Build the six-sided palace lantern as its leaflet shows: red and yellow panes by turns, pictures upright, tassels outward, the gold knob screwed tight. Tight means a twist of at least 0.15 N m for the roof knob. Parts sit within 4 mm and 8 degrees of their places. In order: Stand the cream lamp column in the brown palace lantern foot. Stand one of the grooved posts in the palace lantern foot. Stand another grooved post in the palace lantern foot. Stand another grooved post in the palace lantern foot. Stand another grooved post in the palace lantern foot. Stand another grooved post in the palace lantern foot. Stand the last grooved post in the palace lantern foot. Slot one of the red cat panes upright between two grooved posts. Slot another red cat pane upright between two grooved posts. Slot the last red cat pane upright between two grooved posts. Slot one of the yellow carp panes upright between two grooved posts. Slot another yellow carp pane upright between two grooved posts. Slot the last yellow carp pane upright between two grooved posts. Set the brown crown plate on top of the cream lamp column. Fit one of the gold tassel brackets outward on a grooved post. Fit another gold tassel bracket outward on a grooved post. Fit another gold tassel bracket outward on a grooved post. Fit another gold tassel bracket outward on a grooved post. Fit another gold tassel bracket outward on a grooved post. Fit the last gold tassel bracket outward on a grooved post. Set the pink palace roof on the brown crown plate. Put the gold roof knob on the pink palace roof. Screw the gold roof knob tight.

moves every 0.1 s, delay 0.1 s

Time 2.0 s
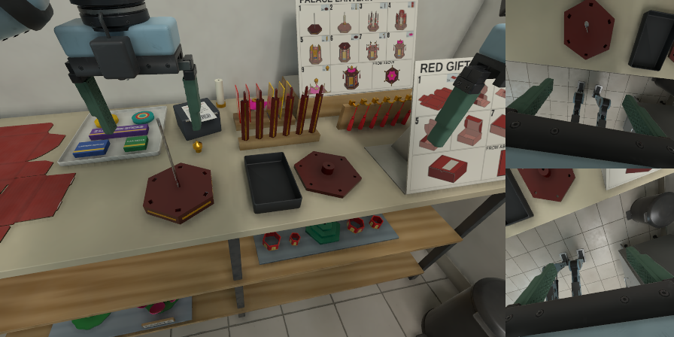C543 R576545313500600501600500508110e621491250 L466546319500600500600500508110e405518280 E496543

hold
R500498500 L500498500
R500493500e499493498 L500493500e502500502
R500486500e498485497 L500486499e503497502
R500481500e498480497 L500481499e503491501
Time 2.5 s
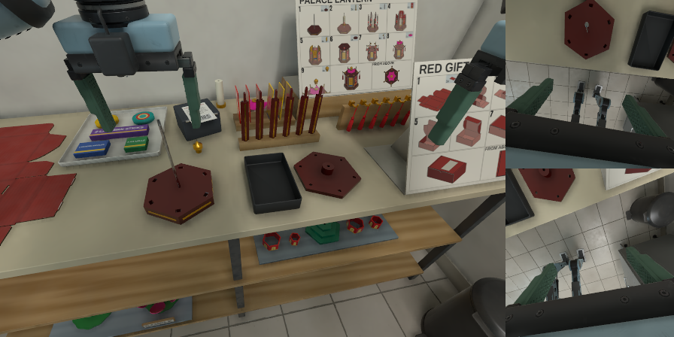C543 R576544313500600501600500508110e621491250 L466545320500600500600500508110e406520280 E496543

R500477499e498478497 L500477500501500500500e504486500
R500474499501500500500e497477496 L500474500e505482499
R500477500e498479497 L500476500e504482499
R500479500e498479498 L500479500e503483499
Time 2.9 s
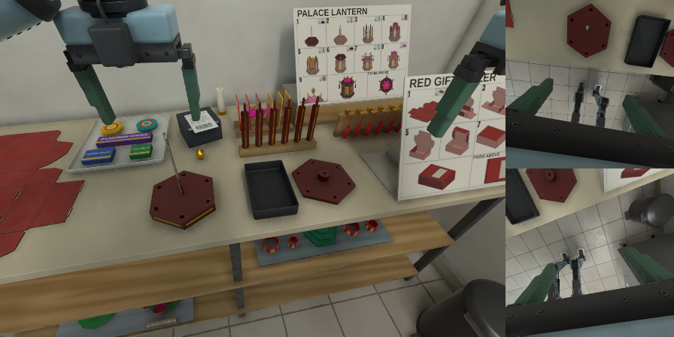C543 R575542315500600502600500508110e620490251 L465543322500600501600500508110e407523283 E496543

R500480500e498478498 L500480500e503482498
R500479500e498478498 L500479500e502481498
R500478500e498478498 L500479499e503480497
R500479500e497478498 L500479499e502480497
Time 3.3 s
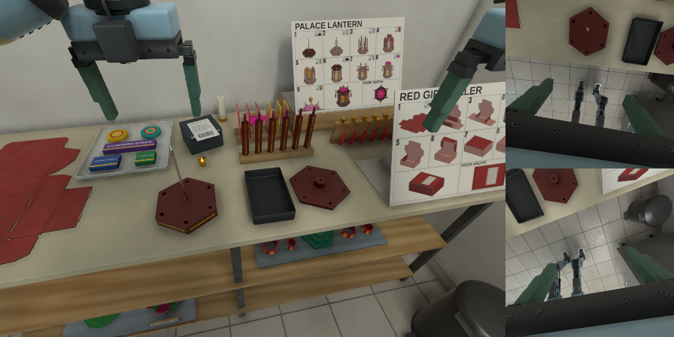C543 R575543318500600502600500508110e619490253 L465544325500600501600500508110e408524285 E496543

R500481500e498478498 L500481500e502481497
R500480500e498477497 L500479500e503479496
R500478500e498476497 L501477500e503478496
R500478499e497476497 L500478500e503478495
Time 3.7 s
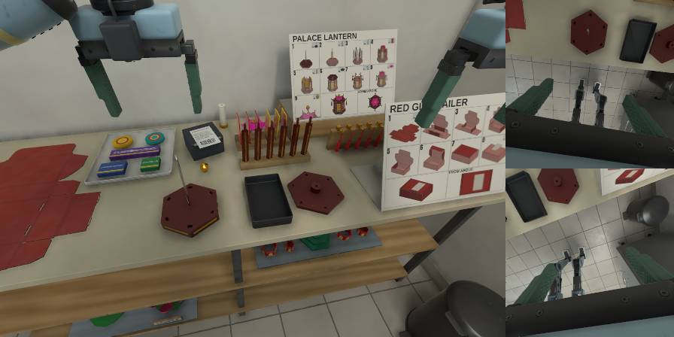C543 R575543322500600502600500508110e617491256 L465544328500600501600500508110e409525287 E496543

R500480500e497476497 L500481500e502479494
R500482500e497477498 L500482500e503480494
R500484501e497478498 L500485501e503480493
R500491501e497481500 L500492501e503484493
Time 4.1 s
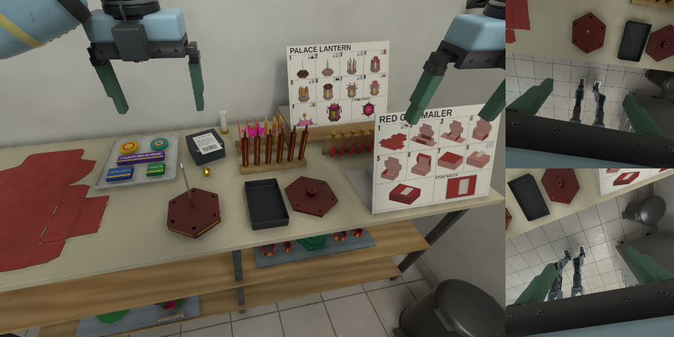C543 R574546328500600502600500508110e615491261 L464547334500600501600500508110e410527291 E496543

R500499501499500500500e498490502 L500500501499500500500
R500502501 L500503502
hold
hold
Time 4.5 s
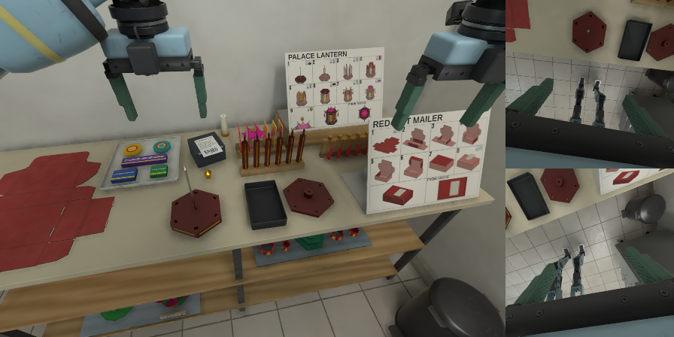C543 R574551332500600500600500508110e614491265 L464553338500600499600500508110e411529292 E496543

hold
L499498498
L495500495e491498496
L489501490e483493492
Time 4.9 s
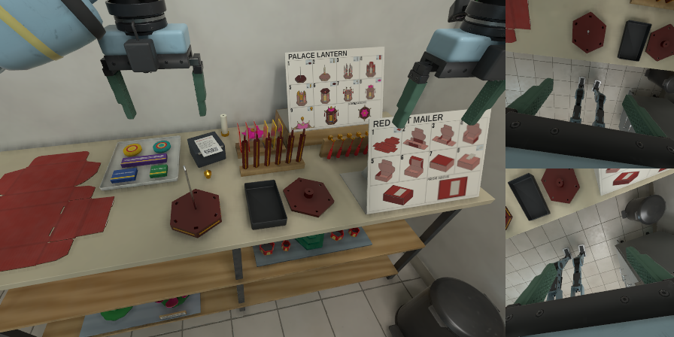C543 R574550332500600501600500508110e614491265 L464551338500600500600500508110e411528292 E496543

R499499500 L479503481e469489483
L470504471e459483474
L462506464e453480465
L458509460e451485459
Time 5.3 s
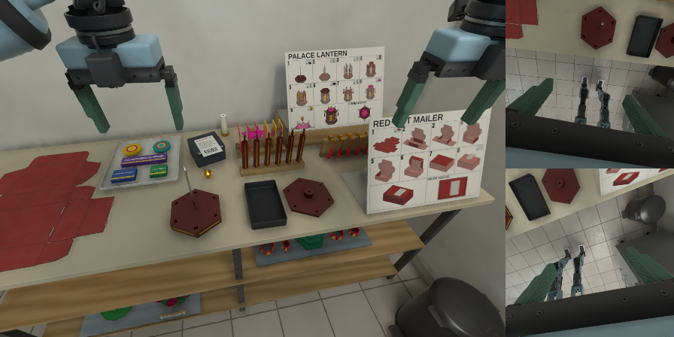C543 R574550332500600501600500508110e614491265 L453554328500600500600500508110e398524285 E496543

L457509457e453499459
L456509457e456510459
L456509458e460512457
L456509458
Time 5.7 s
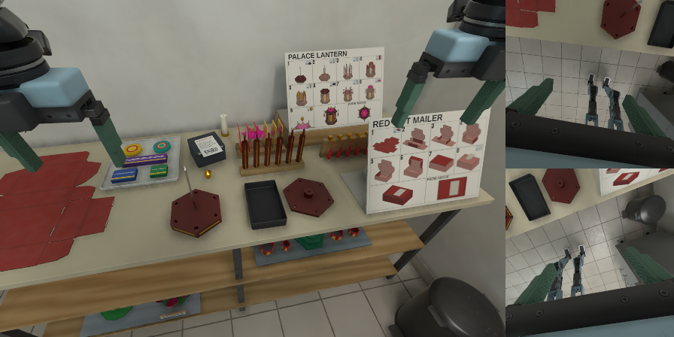C543 R574550332500600501600500508110e614491265 L434558309501600500600499508110e377522267 E496543

L456508457
L455508457500500501500
L455509457
L456509458
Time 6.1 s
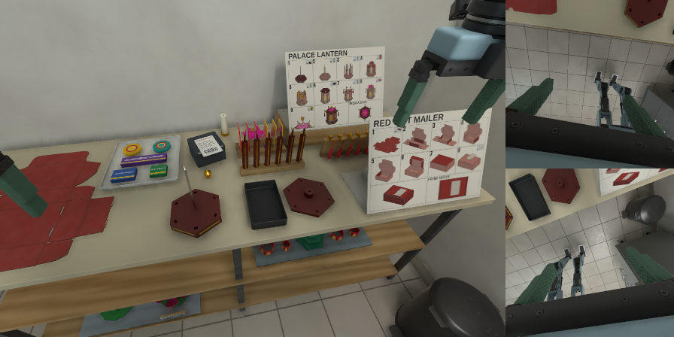C543 R574550331500600501600500508110e614491265 L415562290501600500600499508110e362530244 E496543

L461508462
L466507468
L475504478
L485503486
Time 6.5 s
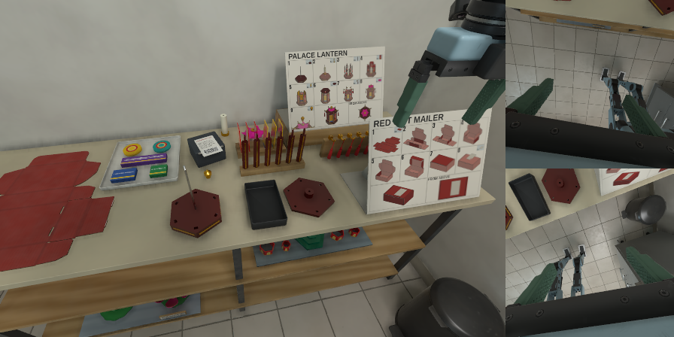C543 R574550331500600501600500508110e614491265 L399565275501600500600499508110e356540221 E496543

L493501494
hold
hold
L500500500
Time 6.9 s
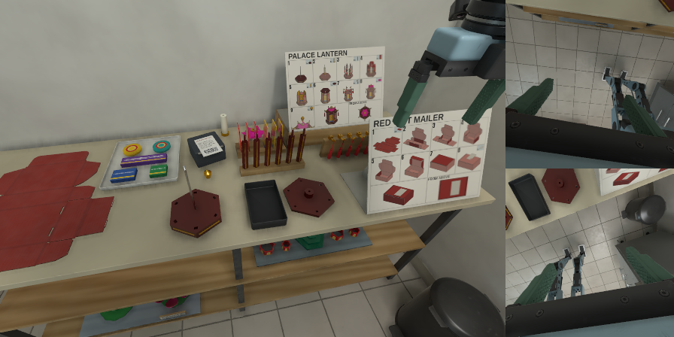C543 R574550331500600501600500508110e614491265 L397565272500600500600500508110e355542215 E496543

hold
R501500500
R503499499500501500500
R506498498
R510497497501502499500
R513496497501503499500e504497491
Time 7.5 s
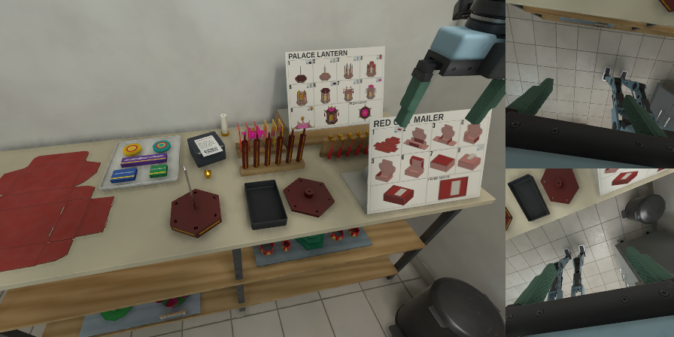C543 R575549331500600501600500507110e615491264 L397565272500600500600500508110e355542215 E496543

R516495495501504499500e504496489
R518495494501504499500e507498487
R521496493501505498500e508500486
R523494491501506498500e509500484
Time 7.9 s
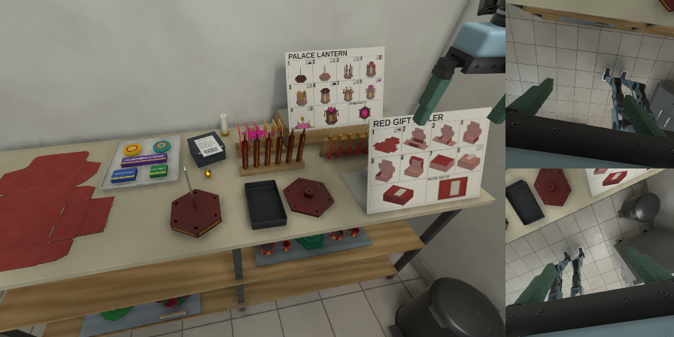C543 R582548329501600503600499502110e617491259 L397566272500600500600500508110e355542216 E496543

R525495489501506499500e511501481
R526495488502506499500e511501479
R528496487501507499500e512502479
R528497485501507500500e512504478
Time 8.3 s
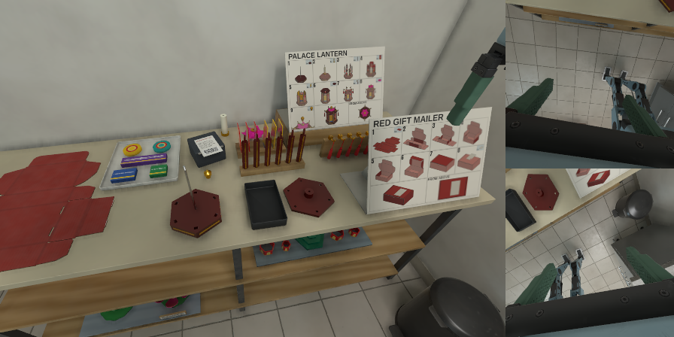C543 R593545325504600505600497492110e622491251 L397566272500600500600500508110e355542215 E496543

R528499483501507500500e513506476
R528502482500507501500e513509477
R527501481501507501500e513509476
R525505480500507501500e514512476
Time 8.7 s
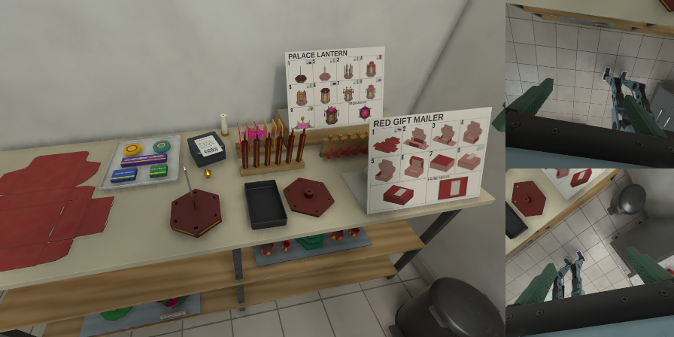C543 R606545317503600506598498481110e628494241 L397566272500600500600500508110e355542215 E496543

R523507480500507502500e514514477
R521510480499506503500e514517478
R519512480499505503500e513519479
R516514481499505504500e513521481
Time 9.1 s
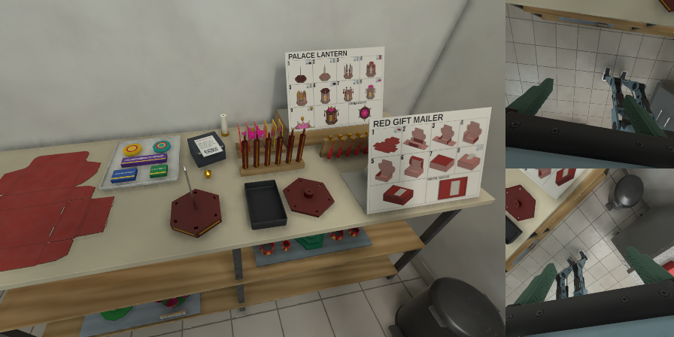C543 R616548309500600506596502472110e634501231 L397566272500600500600500508110e355542215 E496543

R512516482499504504500e513522483
R508518484499503504500e512523486
R504519486498502505500e511525489
R501520489498501505500e510526492
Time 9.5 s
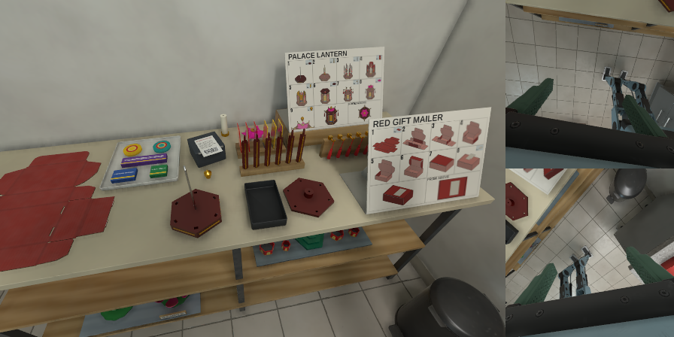C543 R622555301494600505594507466110e640511223 L397566273500600500600500508110e355542216 E496543

R498520491499500504500e509527495
R495519492499498504500e509527497
R492518494498497504500e508526501
R489518497498497503500e507525504
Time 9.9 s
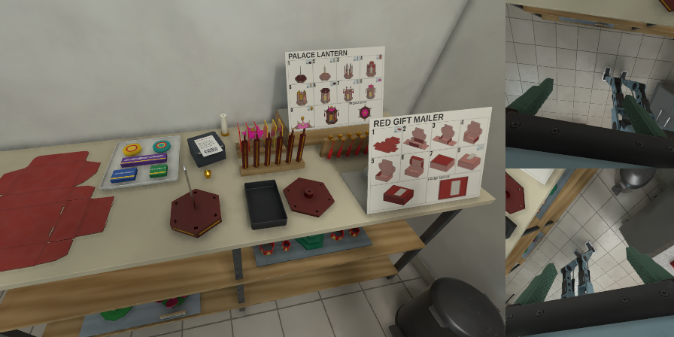C543 R621564296487599504593513466110e644523220 L397566272500600500600500508110e355542215 E496543

R487518498499496502500e505524507
R486514500499495502500e505523507
R484513501499494502500e504521511
R483511502499494501500e503518512
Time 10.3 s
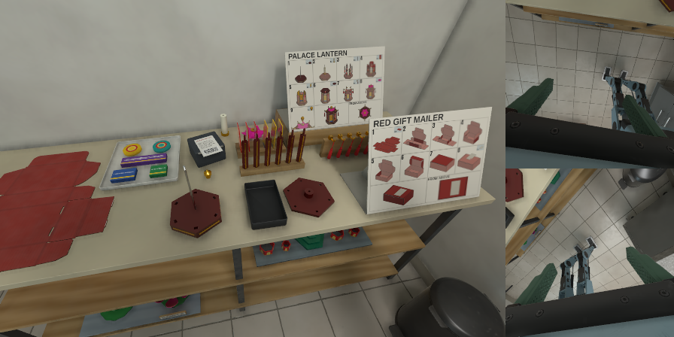C543 R616571295483598501594517471110e647533223 L397566272500600500600500508110e355542215 E496543

R483510503500494500500e502517513
R483508503500493500500e501514515
R484506503500493499500e500510516
R484505503500493498500e500508516
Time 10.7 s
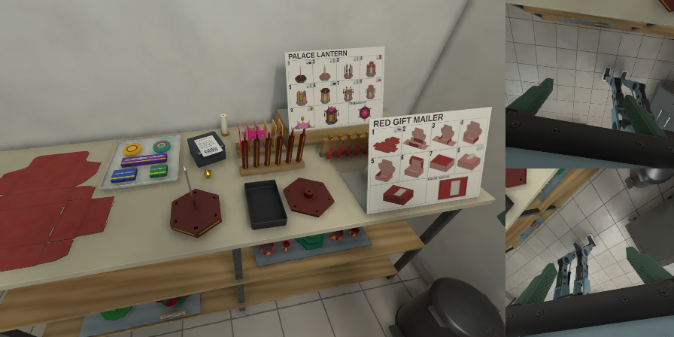C543 R608576297482598499597517481110e648541229 L397566272500600500600500508110e355542216 E496543

R484504503500493498500e500506516
R486501504501494497500e499504516
R487501503501494497500
R488501503501494497500
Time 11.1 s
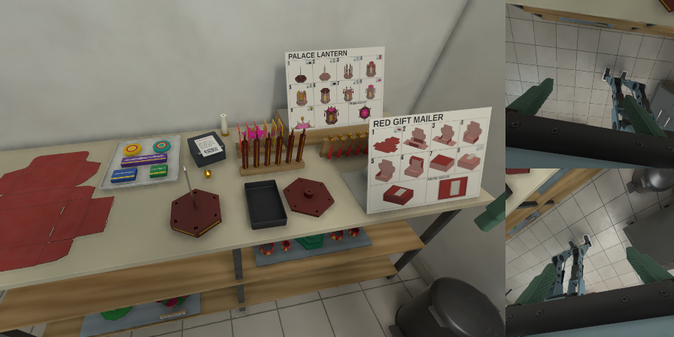C543 R601577298486599497599514491110e647543235 L397566272500600500600500508110e355542215 E496543

R490499503501494496500
R491499503501495496500
R492499502501496497500e498498511
R493498502501496497500e499497509
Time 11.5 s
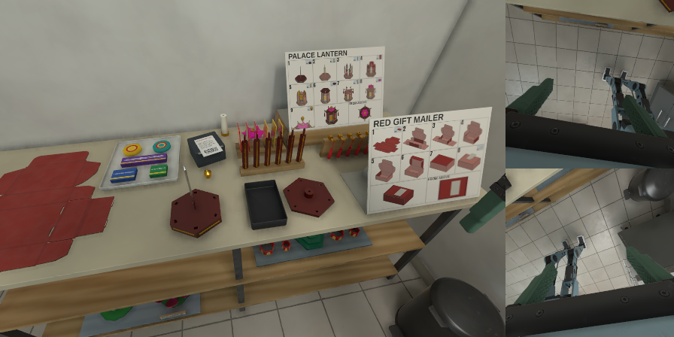C543 R597577299492600498600508499110e646544242 L397565272500600500600500508110e355542215 E496543

R494498501501496497500e499497509
R495500501501497497500e499498508
R496498501501498497500e499495505 Le500502500
R497498501501498498500
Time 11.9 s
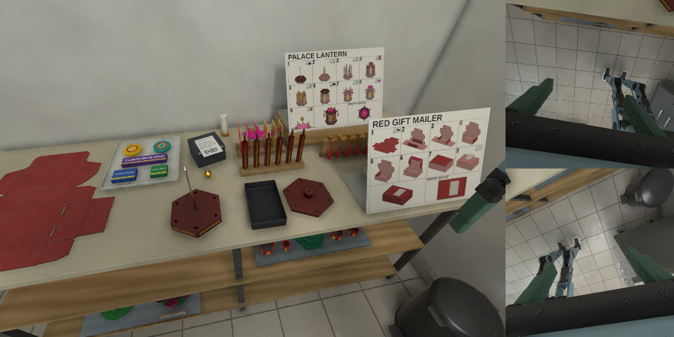C543 R594577300497600499600503505110e645544246 L397566273500600500600500508110e355542216 E496543

R498498501501498498500
hold
R499500500
hold
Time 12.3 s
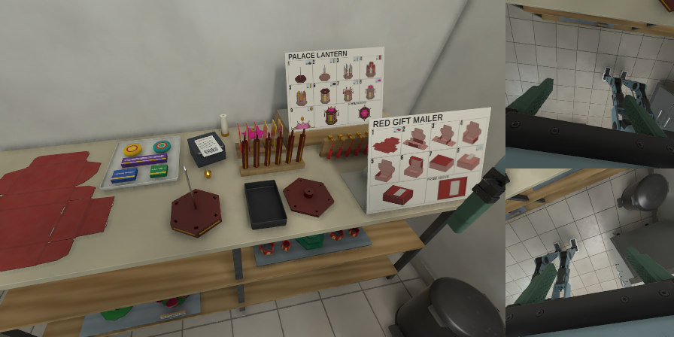C543 R593576301500600500600500507110e645542247 L397566273500600500600500508110e355542216 E496543

hold
hold
B502499504
B506497513
B510494525
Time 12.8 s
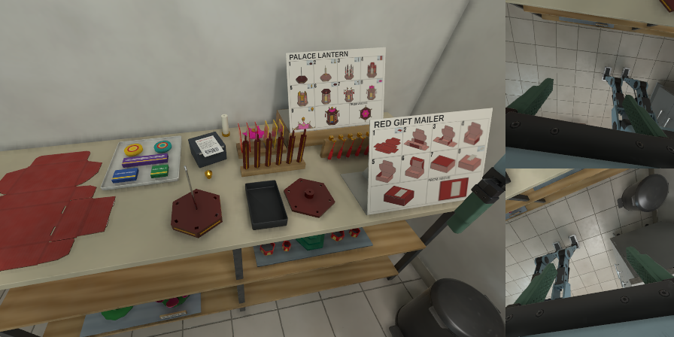C543 R593576301500600500600500507110e645542247 L397566273500600500600500508110e355542216 E496543

B515492536
B519490545
B523488554
B526486561
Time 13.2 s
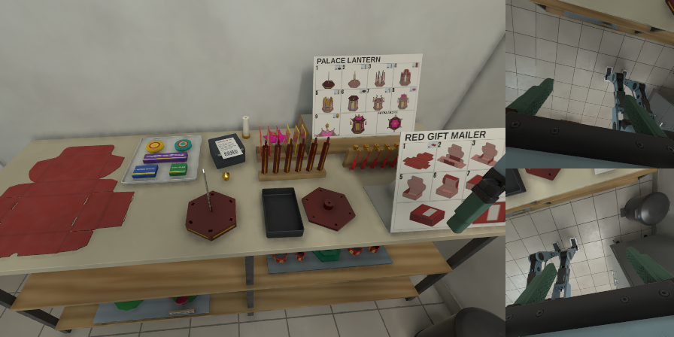C543 R593576301500600500600500507110e645542243 L397566273500600500600500508110e355542218 E496543

B529485567
B531485572
B532484576
B533484577
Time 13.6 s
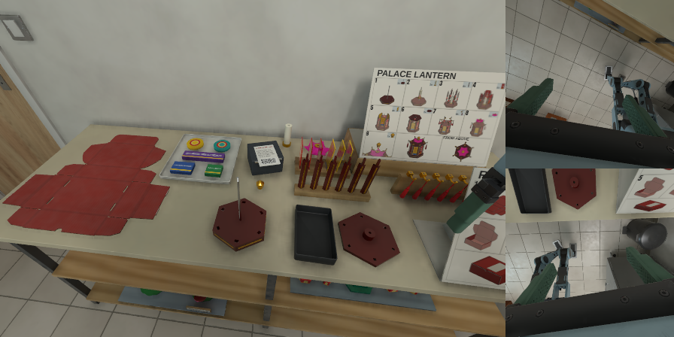C543 R593576301500600500600500507110e645542241 L397566273500600500600500508110e354542218 E496543

B533484577
B532484575
B531485572
B528486566
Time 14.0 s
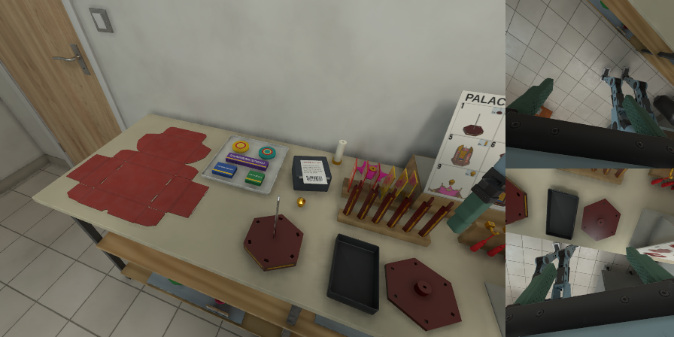C543 R593576300500600500600500507110e645542242 L397566273500600500600500508110e354542218 E496543

B525487560
B522489552
B519490544
B514492534
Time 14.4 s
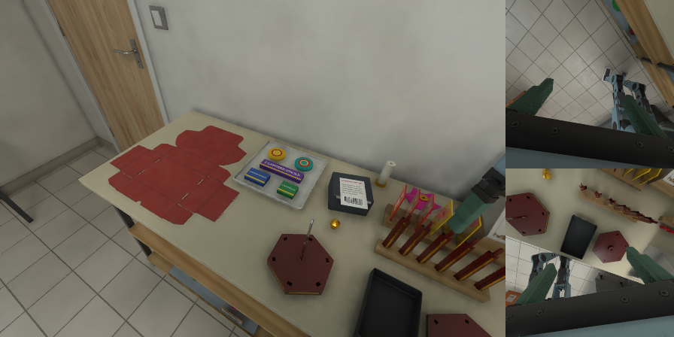C543 R593576300500600500600500507110e645542244 L397566273500600500600500508110e355542217 E496543

B509495523
B505497512
hold
hold
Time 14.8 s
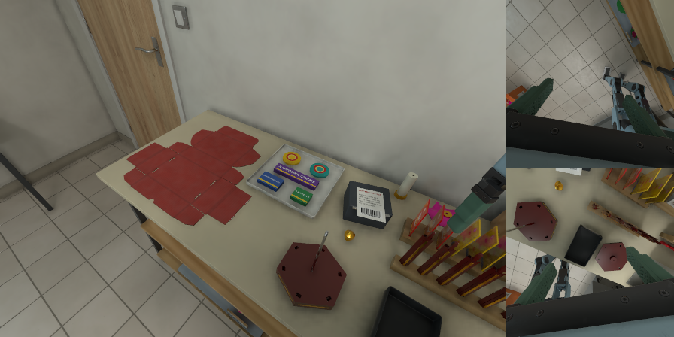C543 R593576300500600500600500507110e645542247 L397566273500600500600500508110e355542216 E496543

hold
hold
hold
E492501
E468503
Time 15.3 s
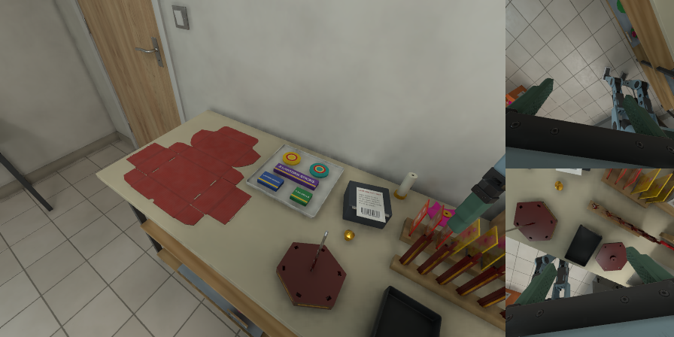C543 R593576301500600500600500508110e645542247 L397566272500600500600500508110e355542215 E495543

E435506
E404508
E386510
E385510
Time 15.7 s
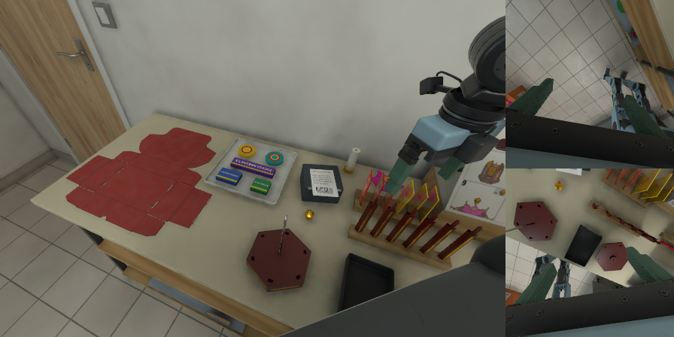C545 R568576324500600500593500536110e633541288 L388565241500600500593500536110e365542175 E479544

E403508
E437505
hold
hold
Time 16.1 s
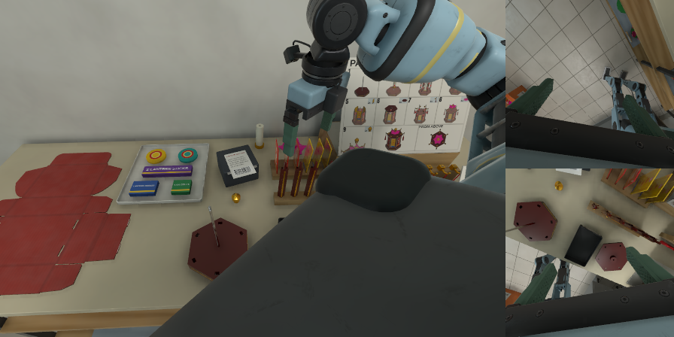C547 R526575343500600500573500569110e601541335 L392565198500600500572500569110e396541127 E456546

hold
hold
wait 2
R498504506499495499460
R496508513498489498460
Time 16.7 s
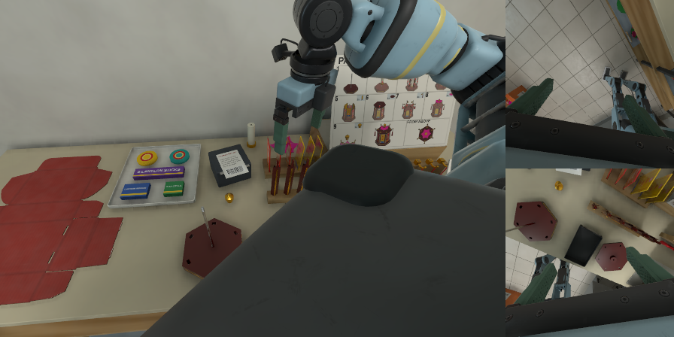C547 R524575344500600500571500570110e598541337 L393565195500600500571500571110e398541125 E455546

R492515524498480497460
R489520535497471496464
R487526544497463494500
R486529550498458493500
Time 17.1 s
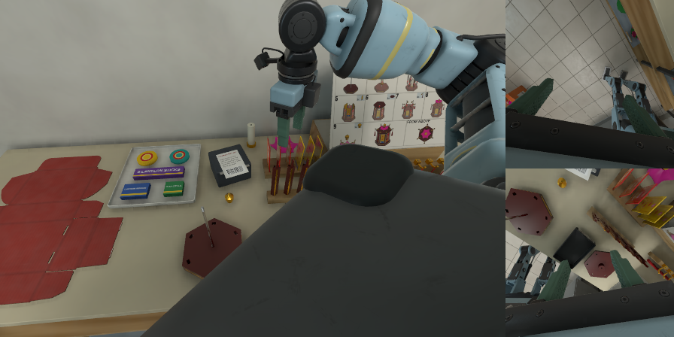C547 R520581354505600497547501588057e592541341 L393565195500600500571500571110e398541125 E455546

R485530553499457492500e464503516
R484530555501457492500e463502514
R484530555502456493500
R484530555503456493500
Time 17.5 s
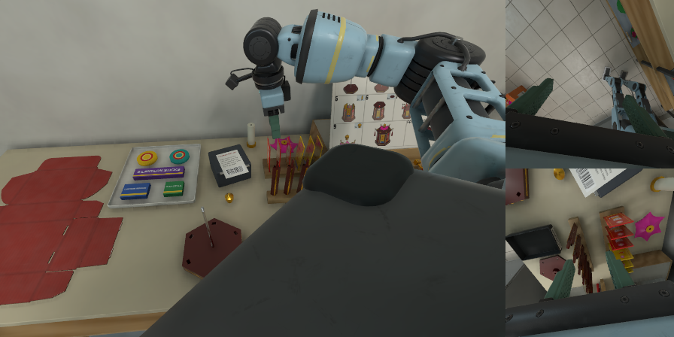C547 R514594377517598502485501599050e576543348 L393565195500600500571500571110e398541125 E455546

R483530556505457493500
R482530557507456494500
R481530557507456496500e474508504
R480529556508457497500
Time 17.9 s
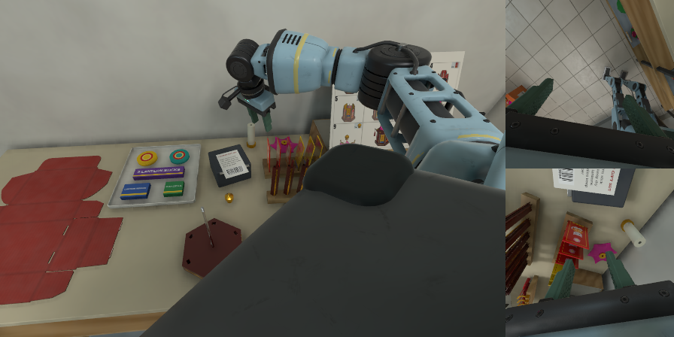C547 R506610404520595523422501562050e559548352 L393565195500600500571500571110e398541125 E455546

R481525551508461498500
R483521543507466499500
R488515531506475500500
R492510519504485501500
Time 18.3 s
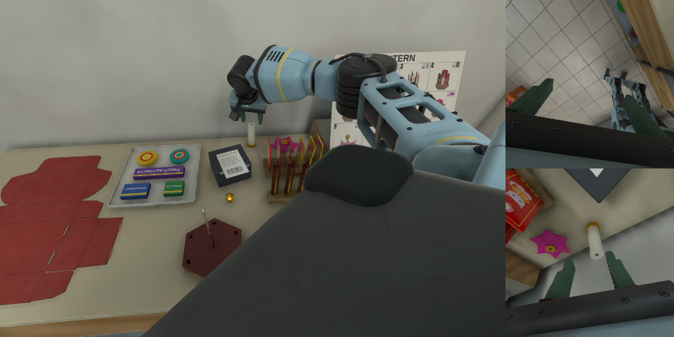C547 R499619422508592538401501517050e551552351 L393564195500600500571500571110e398541125 E455546

R496504510503493501500
hold
hold
R500500500500500500500
